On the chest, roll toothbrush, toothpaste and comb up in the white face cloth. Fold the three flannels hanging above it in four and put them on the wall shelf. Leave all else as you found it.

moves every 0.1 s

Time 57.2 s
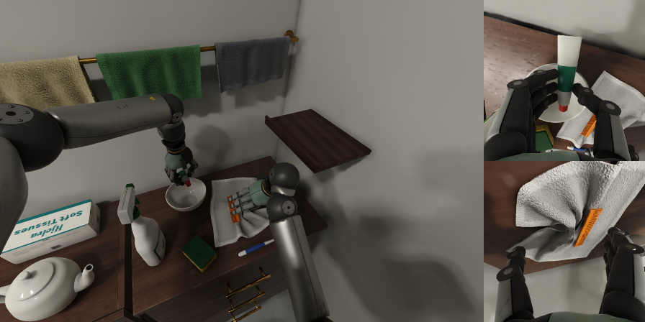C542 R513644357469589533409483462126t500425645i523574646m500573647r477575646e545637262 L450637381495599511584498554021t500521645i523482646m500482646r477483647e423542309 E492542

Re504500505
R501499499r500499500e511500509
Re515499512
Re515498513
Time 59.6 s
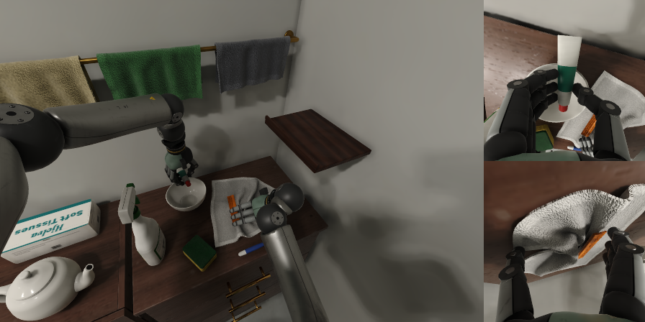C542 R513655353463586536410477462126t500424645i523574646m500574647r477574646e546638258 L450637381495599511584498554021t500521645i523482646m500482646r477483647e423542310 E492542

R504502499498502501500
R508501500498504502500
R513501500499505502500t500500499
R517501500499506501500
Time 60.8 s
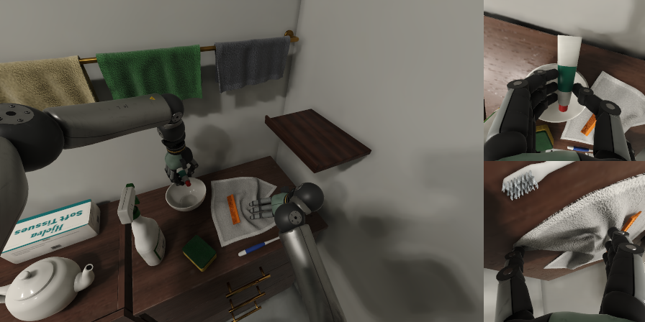C542 R531655355471587541404477483126t500424645i523574646m500574647r477574646e555639258 L450637381495599511584498554021t500521645i523482646m500482646r477483647e423542309 E492542

R518501503499506501500
R518501503499506501500
R519500504499505500500
R519500504499505500500
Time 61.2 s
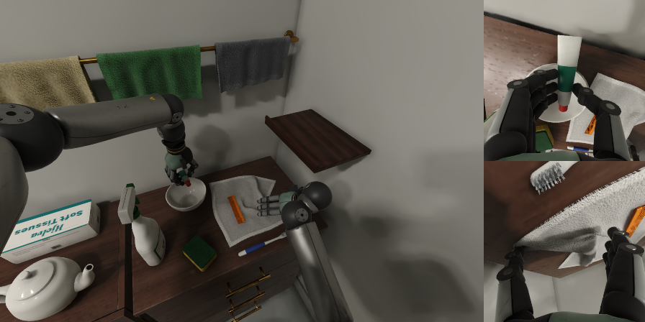C542 R538655357475587542403477490126t500424645i523574646m500574647r477574646e558639260 L450637381495599511584498554021t500521645i523482646m500482646r477483647e423542309 E492542

R518500504500505501500
R517500504500505501500t500499500
R513500503
R510500502500502501500
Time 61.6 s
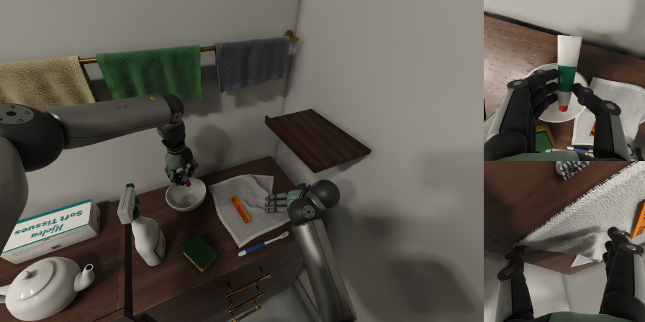C542 R546655359478587543403477497126t500424645i523574646m500574647r477574646e559639261 L450637381495599511584498554021t500521645i523482646m500482646r477483647e423542309 E492542

R506500501
hold
R501501499
hold
hold
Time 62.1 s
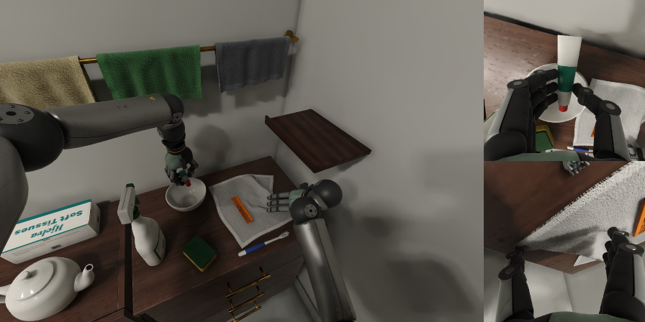C542 R547655359478587544403477498126t500424645i523574646m500574647r477574646e559639261 L450637381495599511584498554021t500521645i523482646m500482646r477483647e423542309 E492542

R500499499501502499500
R499498500503503496500
R497496503506503494500
R494494507508504492500t500500499
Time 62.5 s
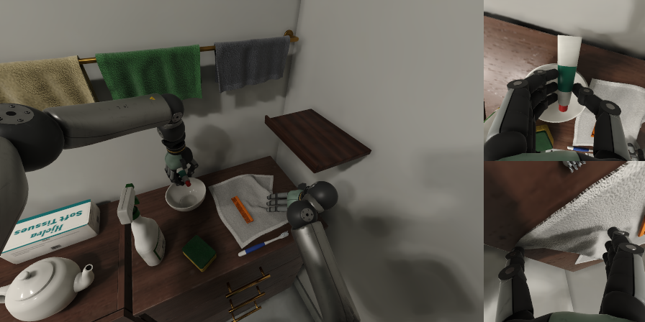C542 R546655360485586548402483500126t500423645i523574646m500574647r477574646e561639259 L450637381495599511584498554021t500521645i523482646m500482646r477483647e422542309 E492542

R491495515507503492500t500501500
R488498523506501493500
R486499527504500495500e471495518
R486499528503500497500
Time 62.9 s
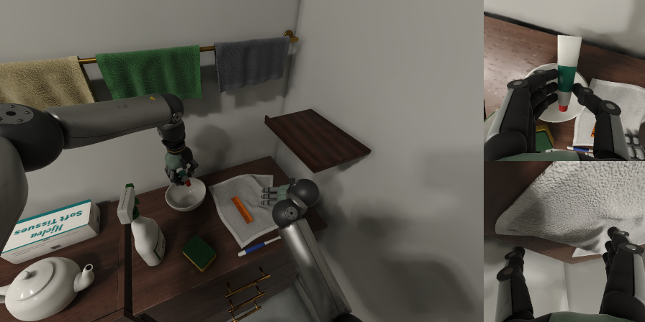C542 R542654370495583556400493502126t500424645i523574646m500574647r477574646e558638264 L450637381495599511584498554021t500521645i523482646m500482646r477483647e422542309 E492542

R486499528
R486499526501500499500
R486498526501501500500
R486497527501501501500
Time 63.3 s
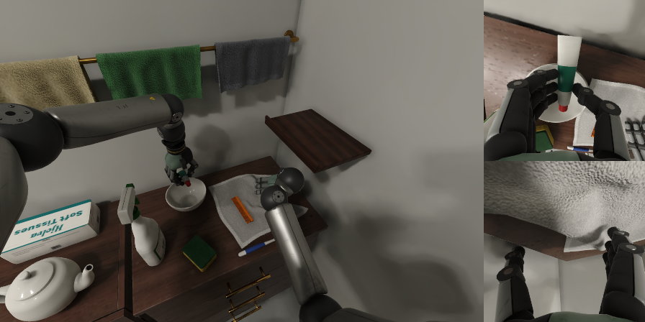C542 R536654382497582557400494502126t500424645i523574646m500574647r477574646e547635272 L450637381495599511584498554021t500521645i523482646m500482646r477483647e422542309 E492542

R484497526501501503500e480489516
R484496525501501503500e486490516
R483496524500500503500e488489517
R482498522499500504500e488488517
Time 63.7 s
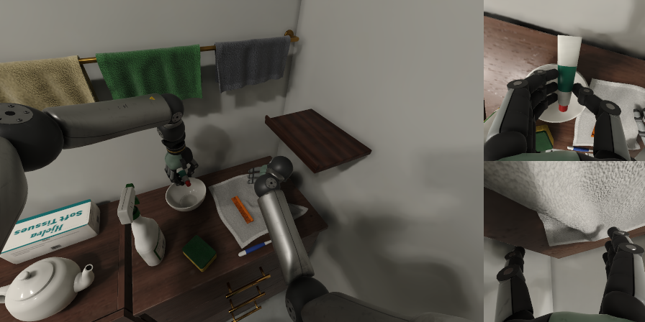C542 R530653393495582558400491504126t500424645i523574646m500574647r477574646e540630279 L450637381495599511584498554021t500521645i523482646m500482646r477483647e423542309 E492542

R482499518499500504500e490489515
R482499513499500504500e492491511
R485499510499500504500e494493509
R488500507499499504500e496494507
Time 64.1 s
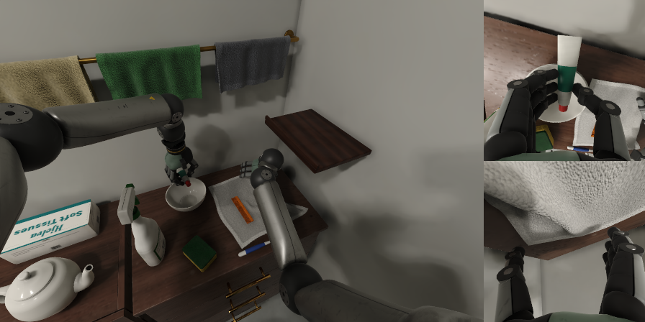C542 R521653401490583556401485504126t500424645i523574646m500574647r477574646e538626285 L450637381495599511584498554021t500521645i523482646m500482646r477483647e423542309 E492542

R491502504499499503500e497496505
R494504502499500501500e498496505
R497504501499500500500e498497505
R499504500498499500500e498497504
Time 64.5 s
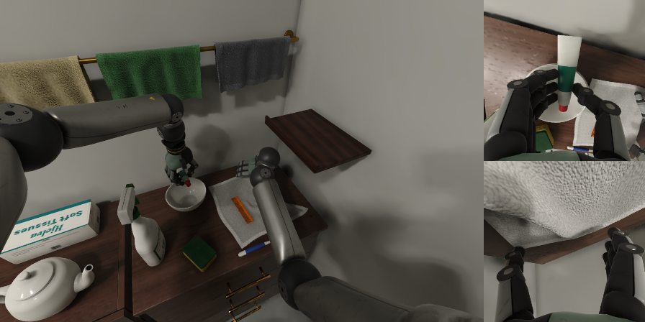C542 R518655403488583554402483504126t500424645i523574646m500574647r477574646e537625286 L450637381495599511584498554021t500521645i523482646m500482646r477483647e422542309 E492542

R499504499
R500503499499500500500
R500502499
hold
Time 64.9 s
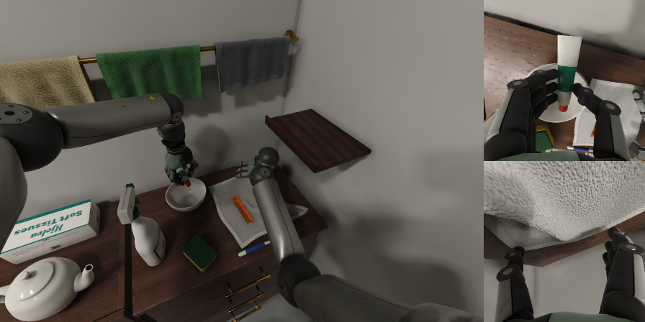C542 R517656403487584552401483503126t500424645i523574646m500574647r477574646e537624287 L450637381495599511584498554021t500521645i523482646m500482646r477483647e422541309 E492542

hold
R502501502500499501500t500501501
R502501506500498501500 Lt500496499i500503499r500503499
R503501510500496501500t500502501
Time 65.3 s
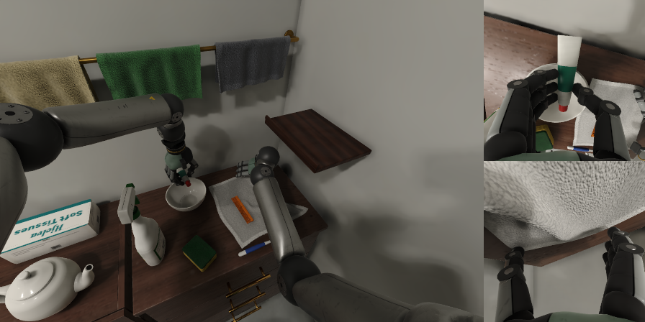C542 R518656404487584552401483503126t500423644i523574646m500574647r477574646e537624288 L450637381495599511584498554021t500521645i523482646m500482646r477483647e423542309 E492542

R503501513500494501500
R504501514500494501500
R504501515500494501500t500502501
R504501515500493501500
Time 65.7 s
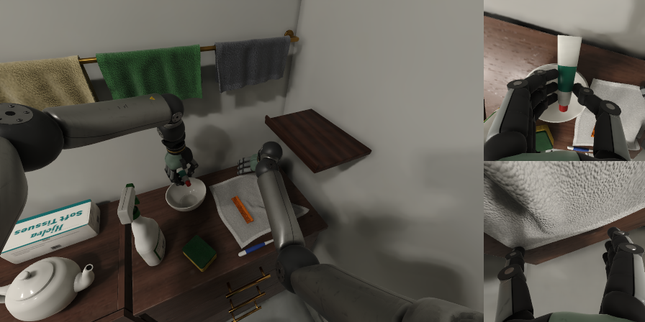C542 R519656411483584551401484494126t500424645i523574646m500574647r477574646e536620293 L450637381495599511584498554021t500521645i523483646m500482646r477484647e423542309 E492542

R504501516500493501500
R504501516500493502500
R503501514500494502500
R502501510500495501500
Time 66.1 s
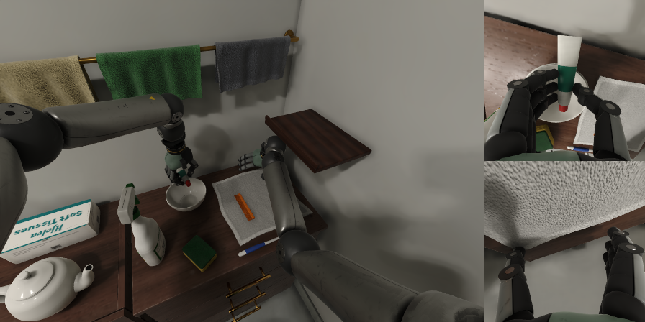C542 R520656418478584549403483485126t500424645i523574646m500574647r477574646e537614300 L450637381495599511584498554021t500521645i523483646m500482646r477484647e422542309 E492542

R502501507500496501500
R502501504
hold
Rt500501500
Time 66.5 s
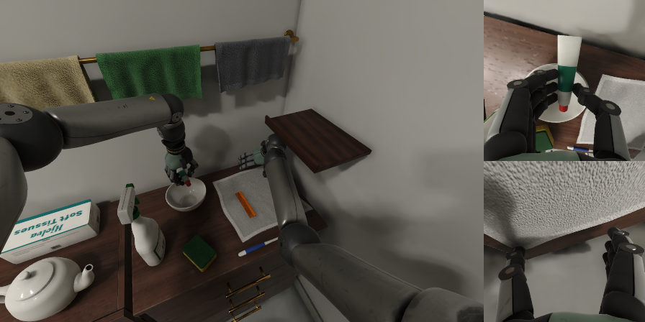C542 R521656420476584548403483481126t500425645i523574646m500574647r477574646e537612302 L450637381495599511584498554021t500521645i523483646m500482646r477484647e422542309 E492542

R501501499
R501500499t500502500i500498500m500498500r500498500
R500496499502501500500t500505500i500494500m500495500r500494500
R499490497504503499500t500508500i500492500m500492500r500491500
R495486488504506498500t500510500i500490500m500490500r500490500
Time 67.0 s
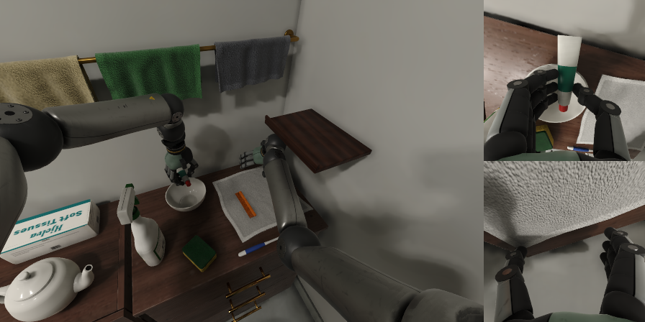C542 R520654420478583551403485483121t500429645i523568647m500569647r477567647e537614300 L450637381495599511584498554021t500521645i523483646m500482646r477484647e422541309 E492542

R492486479502508499500t500510500i500490500m500490500r500490500
R492490472500507499500t500508500i500490500m500490500r500490500
R494493470500505499500t500507500i500489500m500490500r500490500e501514482
R496496468499504500500t500506500i500496500m500496500r500495500
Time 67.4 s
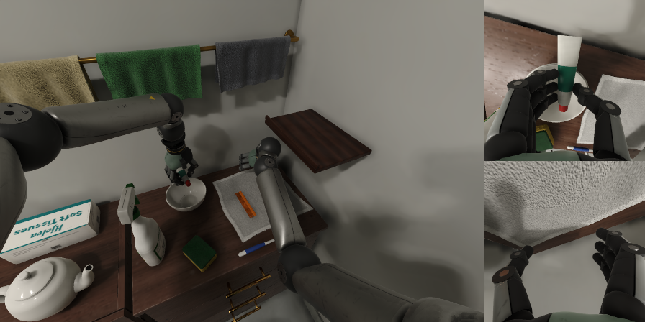C542 R517650409485583554401487493098t500440646i523555647m500556647r477555647e537621291 L450637381495599511584498554021t500521645i523483646m500482646r477484647e422541309 E492542

R496496468499504500500t500507500i500496500m500496500r500496500
R497496467499505499500t500502500i500499500m500501500r500499500
R496494468498505499500i500496500m500497500r500497500
R496493469498505500500t500498499i500499500m500500499r500499500
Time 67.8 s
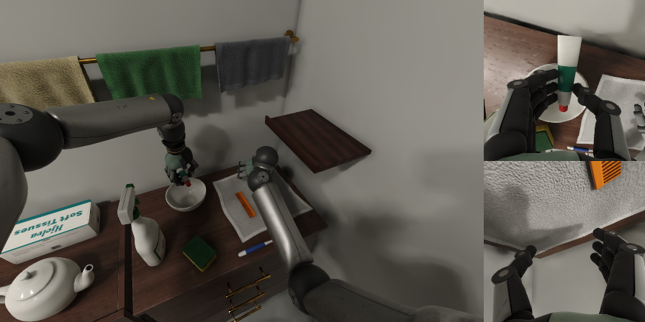C542 R515648395489584554401487500092t500444646i523552647m500553647r477552647e544628284 L450637381495599511584498554021t500521645i523483646m500482646r477484647e422542309 E492542

R495491469498506500500t500502499i500499500m500497500r500499500
R495490469496506500500t500501500m500501500
R496489471495506500500t500506500i500497500m500498500r500497500
R496488471494507500500t500502500i500499500m500499500r500499500
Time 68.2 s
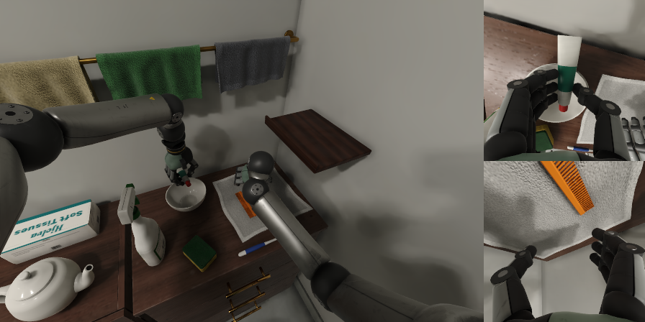C542 R513646383493586551401487508090t500444645i523551647m500552647r477551647e559629287 L450637381495599511584498554021t500521645i523483646m500482646r477484647e422542309 E492542

R496487471493507501500t500502500m500499500
R496486471493507501500t500505500i500498500m500498500r500498500
R496486473493507501500t500501500i500501500m500499500r500501500e517483521
R498488479494505501500
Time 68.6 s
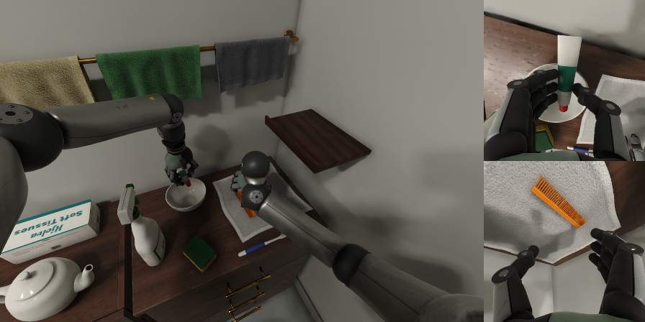C542 R511641368498591542403488521084t500449645i523549647m500550647r477549647e571622295 L450637381495599511584498554021t500521645i523483646m500482646r477484647e422542309 E492542

R498490485495504500500
R499494492
hold
R500499499
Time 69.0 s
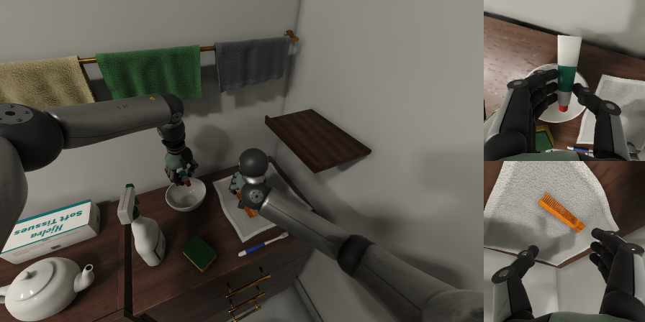C542 R511638364500592538404489525085t500448645i523550647m500550647r477550647e573619298 L450637381495599511584498554021t500521645i523483646m500482646r477484647e422542309 E492542

hold
R501499499t500501500i500499500m500498500r500498500
R505501496502498501500t500505500i500495500m500495500r500495500
R511503492503496502500t500508500i500492500m500492500r500492500
R517506488505493503500t500511500i500489500m500490500r500490500
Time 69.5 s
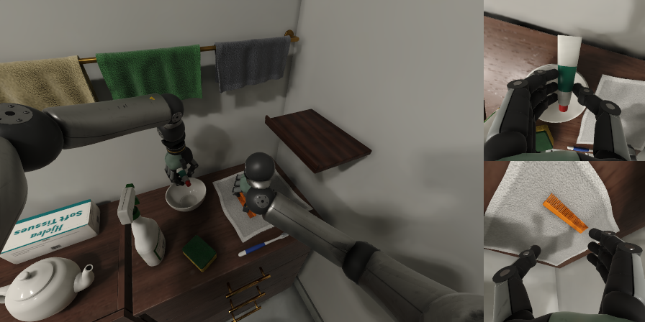C542 R514639362496591541403487521074t500453645i523545647m500545647r477545647e576622295 L450637381495599511584498554021t500521645i523483646m500482646r477484647e423542309 E492542

R522508486507491503500i500489500m500489500r500489500
R526509485507491502500t500507500i500488500m500488500r500488500
R527508486506491502500t500506500i500495500m500495500r500495500 L501499498
R527508488504492502500t500508500i500495500m500495500r500495500e497520459 L507499499
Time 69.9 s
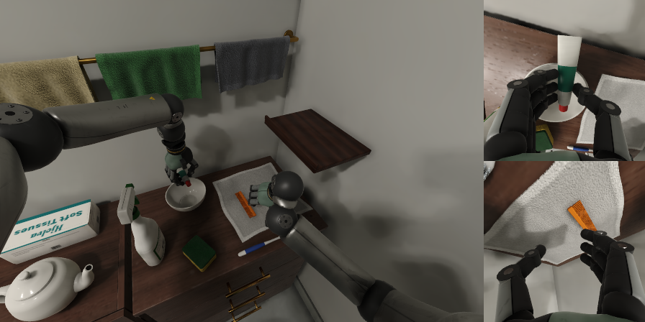C542 R525643357485587548402480505055t500461645i523534647m500534647r477534647e581631277 L450637381495599511584498554021t500521645i523483646m500482646r477484647e422542309 E492542

R528508489503494500500t500505500i500497500m500496500r500497500e492516464 L514500499501501499500
R529508491502495499500t500505500i500497500r500497500e488513468 L523500498
R530507492502495499500t500503499e484511471 L530499497502502499500
R529506494502496499500t500506498i500496499m500497499r500496499 L532499497502502499500
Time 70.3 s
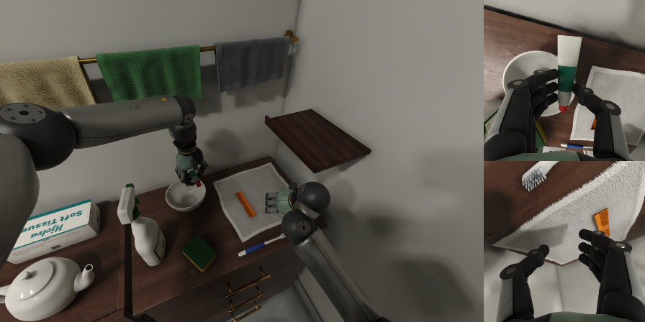C542 R538647353481585550402480496046t500467645i523531647m500531647r477531647e576638261 L461637381497599513585496552021t500521645i523483646m500482646r477484647e426542310 E492542

R530507494502496498500t500501500i500499500m500499500r500499500 L533499497501502498500
R529506495502496497500t500501500m500501500 L533499497501502498500
R529505497501497497500m500501500e476504486 L533499496
R529505499501498497500e477502491 L533499496501502499500
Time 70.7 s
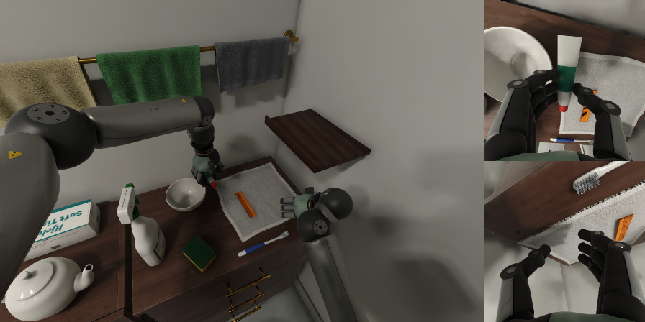C542 R549649352481584551402483491045t500468645i523530647m500530647r477530647e566640253 L474637380499599514586494550021t500521645i523483646m500482646r477484647e434543312 E492542

R527504499501499497500e483501497 L533499495501502498500
R521502499e490500500 L532500495501501498500
R514501500501500498500e494500502 L532501494501502499500
R507500500e498500503 L532502493501502499500
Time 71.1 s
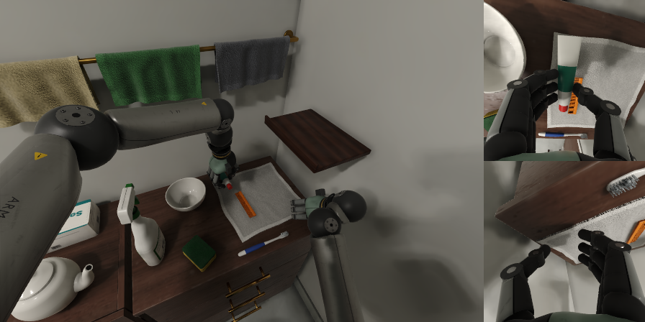C542 R559651352483584552402486490044t500468645i523530647m500530646r477530647e560641251 L490637378501599516588491547021t500521645i523483646m500482646r477484647e442544312 E492542

Re500500502 L531504492500501499500
R500499499 L530507492500501499500
L530509492500502498500
R499499499 L530511491
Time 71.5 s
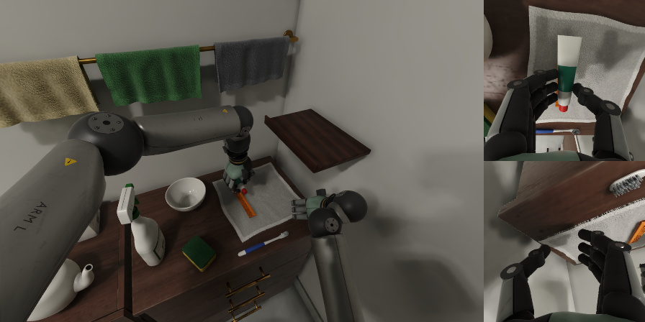C542 R559651352483584552401486490044t500468645i523530647m500530646r477530647e560641251 L504641375504599515588490546021t500521645i523483646m500482646r477484647e451547312 E492542

L528512492500501499500
L524514494499502499500
L521515495499502499500
L514515497500501499500
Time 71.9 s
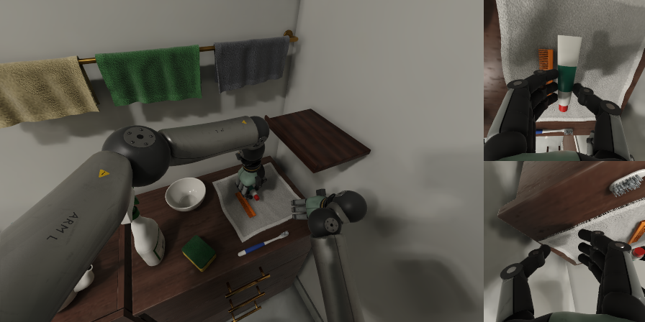C542 R559651352483584552401486490044t500468645i523530647m500530646r477530647e560641251 L515648372505599514589489544021t500521645i523483646m500482646r477484647e461552311 E492542

L509515498500501499500
L504512499499501499500
L503510498
L502507499500501500500
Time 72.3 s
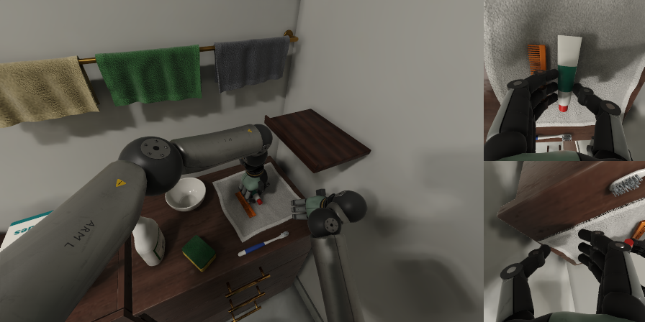C542 R559651352483584552401486490044t500468645i523530647m500530646r477530647e560641251 L517654372506599512590489543021t500521645i523483646m500482646r477484647e466557310 E492542

L501506499
hold
hold
hold
hold
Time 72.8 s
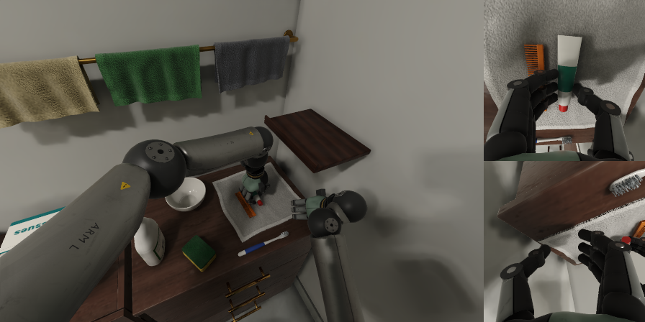C542 R559651352483584552401486490044t500468645i523530647m500530646r477530647e560641251 L518655372506599512590489542021t500521645i523483646m500482646r477484647e467558310 E492542

hold
R498498499
hold
R499499499
hold
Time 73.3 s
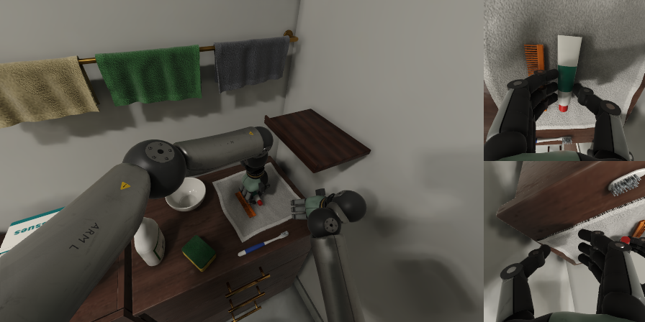C542 R559651352483584552401486490044t500468645i523530647m500530646r477530647e560641251 L518655372506599512590489542021t500521645i523483646m500482646r477484647e467558310 E492542

hold
L499500498
L498501498499500500500
L498502498
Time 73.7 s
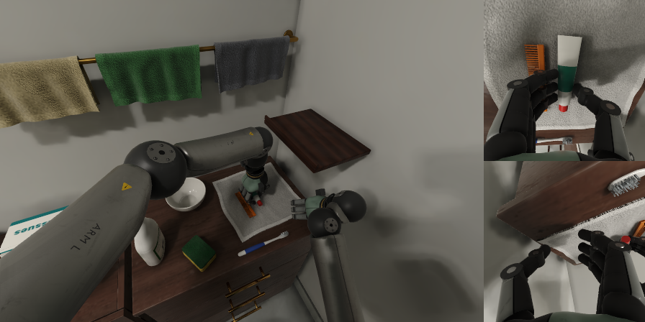C542 R559651353483584552401486490044t500468645i523530647m500530646r477530647e560641251 L517655372506599512590490542021t500521645i523483646m500482646r477484647e468558310 E492542

L498502497
L498502497499500501500
L497502497
L498502497499500500500
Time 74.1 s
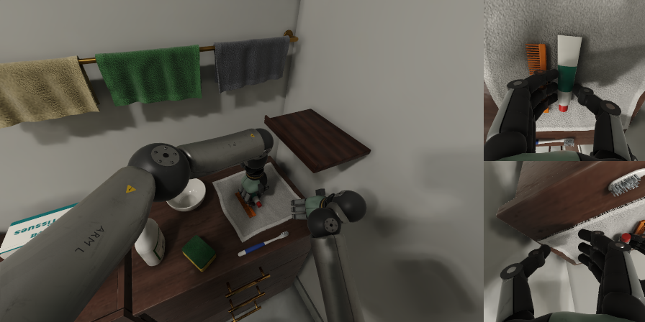C542 R559651353483584552401486490044t500468645i523530647m500530646r477530647e560641251 L517657372505599510590491542021t500521645i523483646m500482646r477484647e469559309 E492542

hold
L499500498
hold
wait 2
Lt500498499i500502499m500502499r500502499
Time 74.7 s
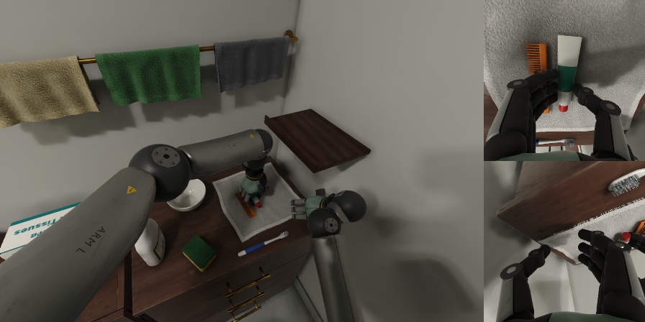C542 R559651353483584552401486490044t500468645i523530647m500530646r477530647e560641251 L517657371505599510590491542021t500521645i523483646m500482646r477484647e469560309 E492542

Lt500500501i500501500m500501500r500501500
Lt500501500i500499500m500499500r500499500
hold
Lt500501499i500498500m500498500r500498500
